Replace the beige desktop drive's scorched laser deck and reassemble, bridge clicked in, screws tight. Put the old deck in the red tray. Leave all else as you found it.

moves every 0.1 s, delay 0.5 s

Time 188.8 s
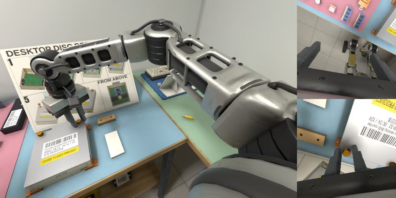C538 R437587327500600500469500405024e508521333 L398537251500600500576500565110e402484179 E460538

R500500500500439500500
R500500500500439500500
R500501500500440500500
R500500500500440500500
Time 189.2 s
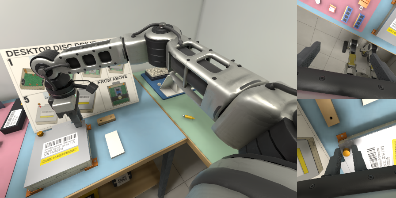C538 R437587327500600500554500416024e508524333 L398537251500600500576500565110e402484179 E460538

R500500500500439500500e500500500
R500500500500439500500
R500500500500439500500
R500500500500440499500
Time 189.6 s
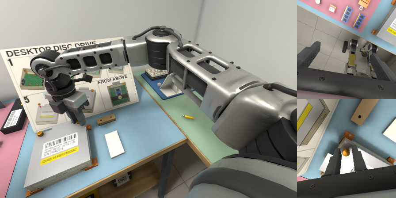C538 R437587327500600501599500489024e509525334 L398537252500600500576500565110e402484179 E460538

R500500500500444499484
R500500500500464500500
R500500500500486500500
hold
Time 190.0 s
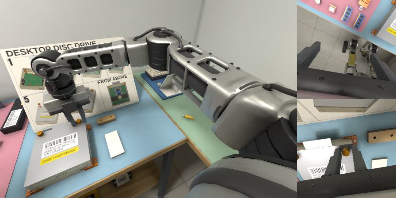C538 R437587327500600500571500571024e509526334 L398537251500600500576500565110e402484179 E460538

R500500500500504500500
R500500500500525500500
R500500500500548500500
R500500500500559500500e501496500
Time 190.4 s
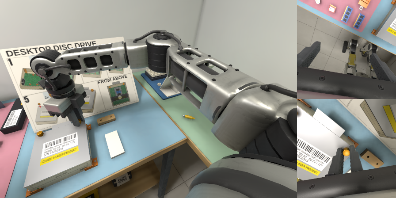C538 R437587327500600500513500599014e509527334 L398537252500600500576500565110e402484179 E460538

R500500500500560500500
R500500500500560500500
R500500501500561500500
R500500501500561500500e500494499
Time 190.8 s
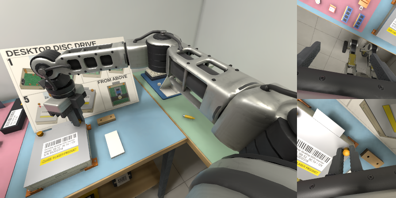C538 R437587327500600500537500593014e509527334 L398537252500600500576500565110e402484179 E460538

R501500501500561500500
R501500501500561500500
R501500501500561500500
R501500501500561500500
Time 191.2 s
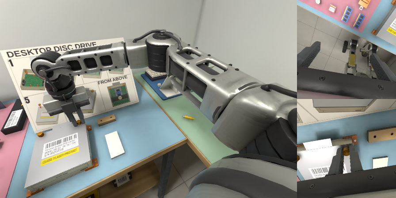C538 R437588327500600500595500531014e508526334 L398538251500600500576500565110e401484179 E460538

R501500500500561500500
R501500500500561500500
R501500500500560499500e499492498
R501500500500560499500
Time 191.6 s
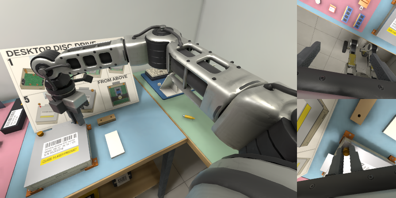C538 R437587327500600500584500445014e508524333 L398537252500600500576500565110e402484179 E460538

R502500500500561500500
R502500500500561500500
R501500500500557499500
R501500499500536499500
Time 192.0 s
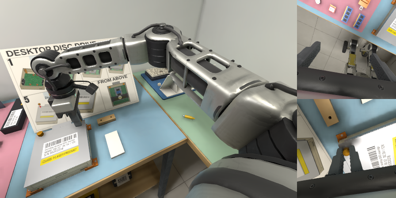C538 R437587327500600500509500400014e508522333 L398537252500600500576500565110e402484179 E460538

hold
R501500499500502500500
hold
hold
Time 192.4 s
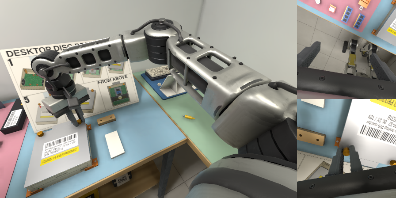C538 R437588327499600501429500429014e508520333 L398537251500600500576500565110e402484179 E460538

R501500499500500500510
hold
hold
R500500501500499500500
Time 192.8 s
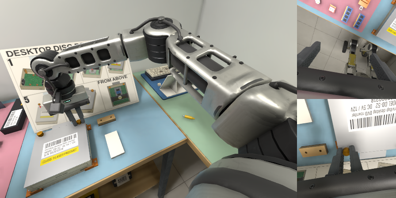C538 R437588327500600501415500447014e508520332 L398537251500600500576500565110e402484179 E460538

R500500501500495500500
R500500500500477500500
R500500500500457500500
R500500500500447500500
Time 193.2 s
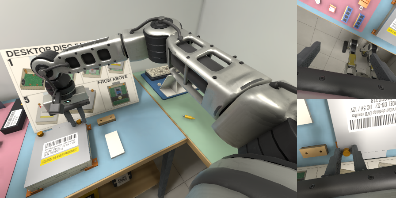C538 R437588327500600501415500447024e508520333 L398537251500600500576500565110e402484179 E460538

R500500500500445499500
R500500499500445500500e499502500
R500500500500445500500
R500500500500445500500
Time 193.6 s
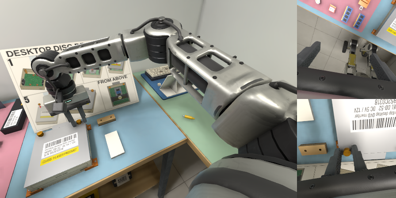C538 R437588327500600501429500429024e508521333 L398537251500600500576500565110e402484179 E460538

R500500500500445500500
R500500500500445500500
R500500500500445500500
R500500500500445500500
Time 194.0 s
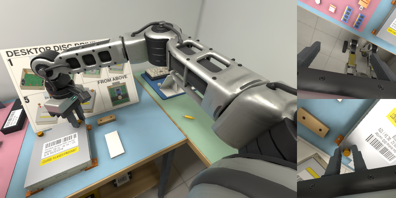C538 R437587327500600500502500400024e508522333 L398537251500600500576500565110e402484179 E460538

R500500500500445500500
R500501500500445500500e499501500
R500500500500444500500
R500500500500444500500
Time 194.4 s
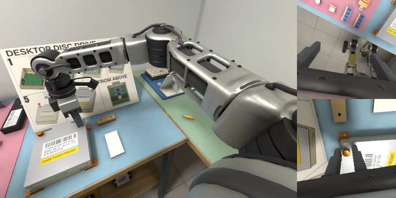C538 R437587327500600500574500433024e509524334 L398537252500600500576500565110e402484179 E460538

R500500500500445500500
R500500500500445500500
R500500500500445500500
R500500500500445500500
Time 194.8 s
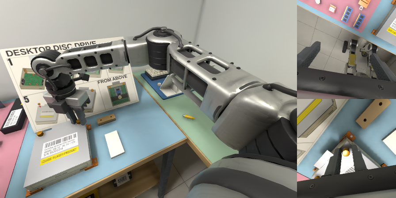C538 R437587327500600500600500507024e509525334 L398537252500600500576500565110e402484179 E460538

R500500501500449500484
R500500500501467500500
R500500500
hold
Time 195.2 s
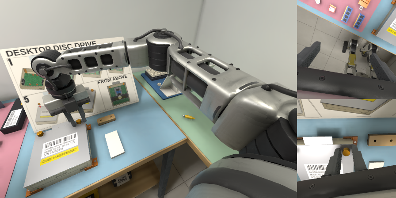C538 R437587327500600500563500578024e509527334 L398537251500600500576500565110e402484179 E460538

R500500500500504500500
R500500500500525500500e498494499
R500500500500548500500
R500500500500559500500
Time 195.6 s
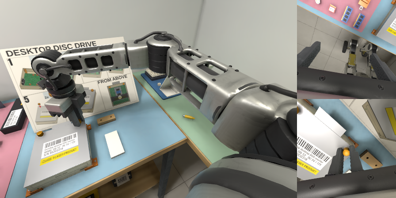C538 R437587327500600500509500600015e509528334 L398537251500600500576500565110e402484179 E460538

R500500500500560500500
R500500500500560500500
R500500501500561500500
R500500501500561500500
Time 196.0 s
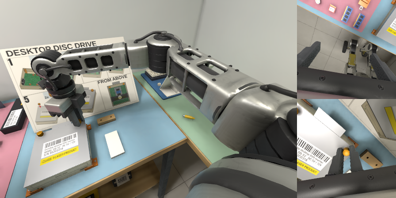C538 R437587327500600500533500594014e509526334 L398537252500600500576500565110e402484179 E460538

R501500501500561500500
R501500501500561500500e500493499
R501500501500561500500
R501500500500561500500
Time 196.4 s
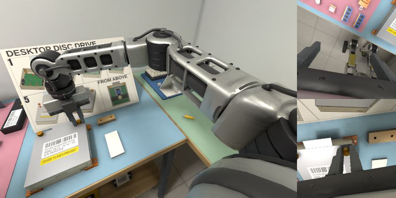C538 R437587327500600501594500535014e509525334 L398537251500600500576500565110e402484179 E460538

R501500500500561500500
R501500500500561500500
R501500500500561500500
R502500500500561500500
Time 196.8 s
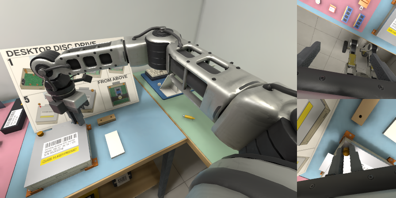C538 R437588327500600500586500448014e508523333 L398537252500600500576500565110e402484179 E460538

R502500500500561500500
R502500500500561500500e500493499
R501500499500561500500
R501500499500561500500
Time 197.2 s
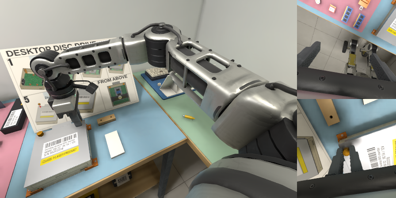C538 R437588327500600500513500401014e508522333 L398537251500600500576500565110e402484179 E460538

R501500499500561500500
R501500499500560500500
R501500499500560500500e499491497
R501500499500561500500
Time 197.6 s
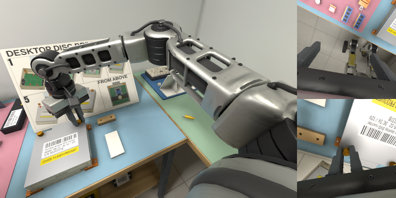C538 R437588327500600500431500428014e508520333 L398537252500600500576500565110e402484179 E460538

R501500499499562500500
R500500500499562500500
R501500500500557500500
R500500500500537500500
